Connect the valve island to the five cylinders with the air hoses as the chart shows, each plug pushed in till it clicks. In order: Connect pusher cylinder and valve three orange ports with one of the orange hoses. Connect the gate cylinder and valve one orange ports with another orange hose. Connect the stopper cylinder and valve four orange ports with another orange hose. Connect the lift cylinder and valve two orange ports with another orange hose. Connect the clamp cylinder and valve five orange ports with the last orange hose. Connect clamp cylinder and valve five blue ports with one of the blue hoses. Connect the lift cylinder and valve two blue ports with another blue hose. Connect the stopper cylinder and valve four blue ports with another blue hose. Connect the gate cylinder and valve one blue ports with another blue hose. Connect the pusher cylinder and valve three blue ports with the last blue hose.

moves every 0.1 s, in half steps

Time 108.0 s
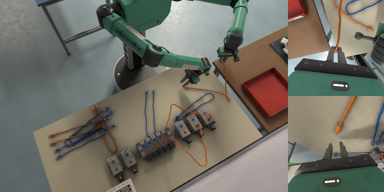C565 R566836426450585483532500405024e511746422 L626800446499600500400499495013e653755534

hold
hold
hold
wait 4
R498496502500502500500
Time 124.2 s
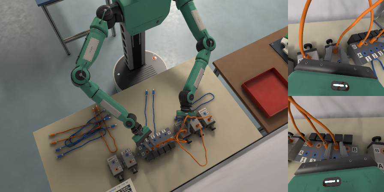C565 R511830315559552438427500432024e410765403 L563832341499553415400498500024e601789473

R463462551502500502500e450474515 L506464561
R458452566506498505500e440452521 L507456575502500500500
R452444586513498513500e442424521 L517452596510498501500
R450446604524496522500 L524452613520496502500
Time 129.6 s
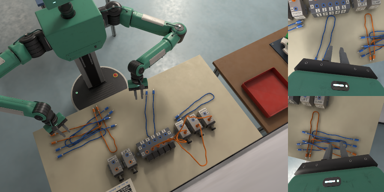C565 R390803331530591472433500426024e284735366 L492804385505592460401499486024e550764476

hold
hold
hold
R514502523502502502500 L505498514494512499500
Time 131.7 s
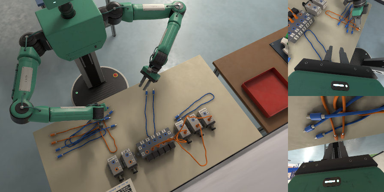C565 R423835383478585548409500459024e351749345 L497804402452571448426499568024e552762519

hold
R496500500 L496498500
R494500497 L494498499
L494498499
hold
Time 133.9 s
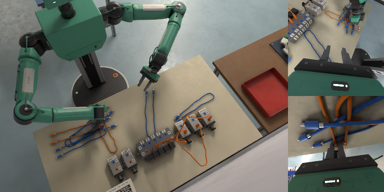C565 R422846384479588543410500456013e353754345 L496804401452570448427499568049e552762518

hold
R498492500 L494498497
R498472500 L481502492
R498448500503502494500 L465506485498502502500
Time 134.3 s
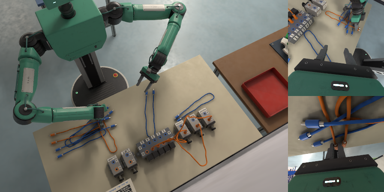C565 R422844384479588543410500456013e352752345 L495804400452570448426499568056e552763517

R502422498508506481500 L450512477496506504500
R507406495517510465500 L437516470496508504500
R511400493527512450500 L423520463493510505500
R513404493534516439500 L416522458491514507500
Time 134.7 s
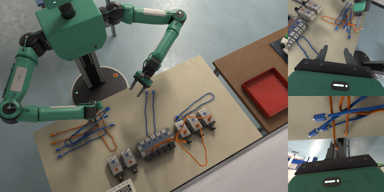C565 R424826383502584554411525463013e334749345 L483808394446567449430499572056e552769506

R513408491538518435500 L414522458491516509500e489540421
R513410489540518435500 L412520458489518511500e485542422
R511412489544518436500 L412520458489518513500e479546422
R509412487546516438500 L414522458491518513500
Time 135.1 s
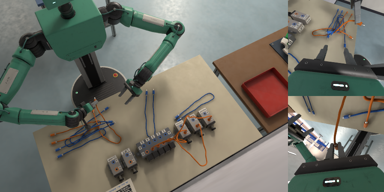C565 R426807381543555572430571488013e311760350 L464813384435559452440500580056e549778490

R508408481550516440500 L416522458493516511500
R506406476549514444500 L419520462493514509500
R505410472549512448500 L431518467493510507500
R503418470542510458500 L444516473495506506500
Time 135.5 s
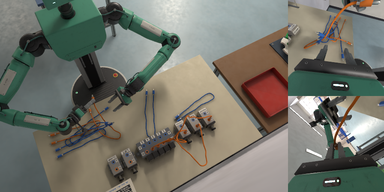C565 R428787376563506577464591522013e302774356 L447817375426552457449500586056e543788475

R502436474531508471500 L458510480498504504500
R502454480520504482500 L471506487
R501476490509502491500
hold
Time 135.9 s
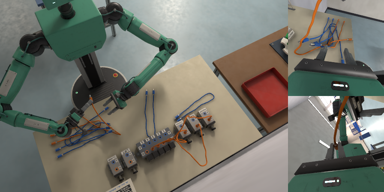C565 R428777371565484574479590538014e302779358 L441819372424550458451500587056e539791469

hold
hold
hold
hold
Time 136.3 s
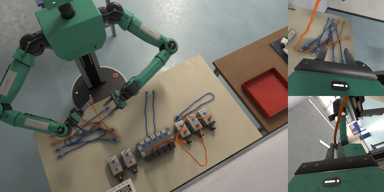C565 R428777371565484574479590538014e302779358 L441819372425550457451500587056e539791469

R502498504
R503498506 L502500504
hold
hold
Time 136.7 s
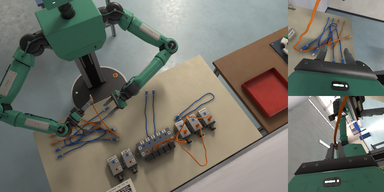C565 R428777371565484574479590538014e303779358 L441820372425550457451500587056e539791470

hold
R503498506e506498497 L488500499
R507498511e509496495 L474504494
R511496513 L459504484
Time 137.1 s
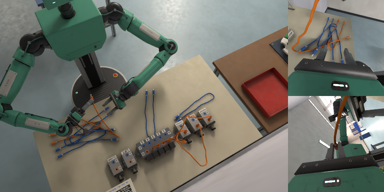C565 R429777372565484574479590538014e303778358 L439820371424550458451500587056e538791467

R515496513 L452502477
R515494515 L446498477e473504449
R513496515 L450498479e472502451
R511496513 L459498482e477502462
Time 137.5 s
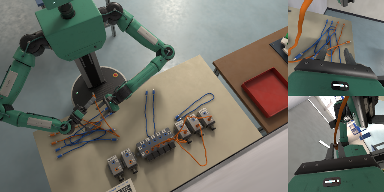C565 R432777375565484574479590538014e305779357 L428821366424550458451500587056e533792458

R509496511 L471498489
L486498495
L496498500
hold
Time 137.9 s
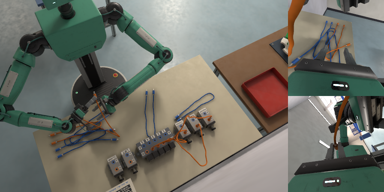C565 R433777376565484574479590538014e306779356 L424821364425550457451500587056e531793454

hold
L500508502500500500461
R502496504 L500520502
R502480504 L500532504
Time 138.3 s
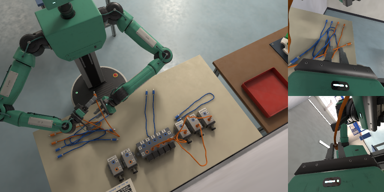C565 R433776376565484574479590538014e306779356 L424824364425550458451500587017e530794454

R500460502 L500540504
R500436502 L498544504
R500418502500500498500 L498542502
R502404502 L498534502
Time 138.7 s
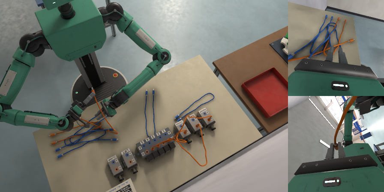C565 R433762376565484574480590538014e306775355 L424833364424550458451500587017e528798456

R502398502 L500522502
R502396502e503456488 L500510504
R500396502e505452488 L500502504
R500396502e507454489
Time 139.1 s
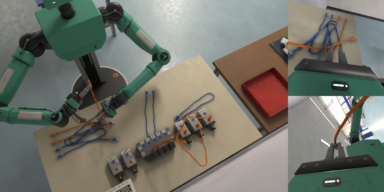C565 R433740376565484574479590538014e306765353 L424835364425550458451500587017e528800456

R502396502500502498500e513460489
R502396502e511460491
R500396504e513454491
R500396504
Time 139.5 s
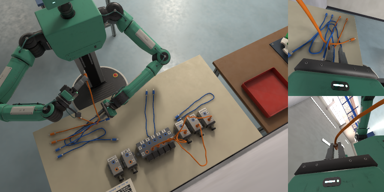C565 R433719376566484574480590538014e308755351 L424835364425550458451500587017e528800456

R502398502
R502402502
R502412504
R502432504
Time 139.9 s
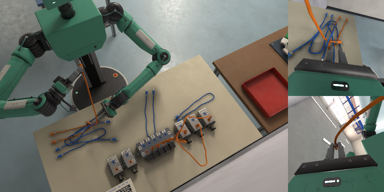C565 R433699376566484574480590538014e312746350 L424835364425550458451500587017e528800456

R500454504
R500476502
R500490502
hold
